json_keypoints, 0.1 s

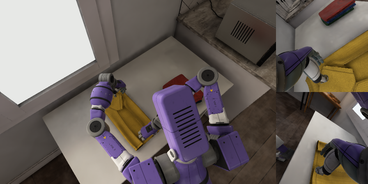R 302 58 57, 5 -15 -99, 2 99 -15, 44, tips 16 17 124, 21 77 125, 4 77 125, -13 77 122. L 643 131 63, -7 23 -97, -32 92 24, 44, tips 15 -17 124, 21 -77 125, 4 -76 125, -13 -77 121. Base. Camera 47 231 1114, 46 -19 -87, -38 -92 -1
{"right": {"points": [296.4, 75.8, 175.4, 301.5, 26.4, 61.6, 302.7, 89.9, 52.2], "thumb": [15.5, 17.5, 124.5], "index": [21.1, 76.7, 124.9], "middle": [4.2, 76.6, 125.0], "ring": [-12.6, 76.9, 121.9]}, "left": {"points": [651.5, 102.6, 179.1, 632.9, 160.0, 70.6, 653.3, 101.4, 55.0], "thumb": [15.2, -17.5, 124.4], "index": [20.9, -76.6, 125.0], "middle": [4.0, -76.3, 125.4], "ring": [-12.9, -76.9, 121.2]}, "base": [0.0, 0.0, 0.000]}

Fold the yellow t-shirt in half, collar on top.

{"right": {"points": [302.4, 73.1, 175.4, 306.6, 23.6, 61.5, 309.0, 87.1, 52.2], "thumb": [15.3, 17.0, 124.7], "index": [21.8, 77.1, 125.3], "middle": [4.3, 75.8, 125.2], "ring": [-12.2, 76.2, 121.5]}, "left": {"points": [651.0, 102.5, 179.4, 632.4, 160.0, 70.9, 652.9, 101.4, 55.3], "thumb": [15.1, -17.6, 124.4], "index": [20.7, -77.3, 125.0], "middle": [4.0, -76.5, 125.5], "ring": [-12.7, -76.4, 121.5]}, "base": [-3.9, -1.2, 0.012]}
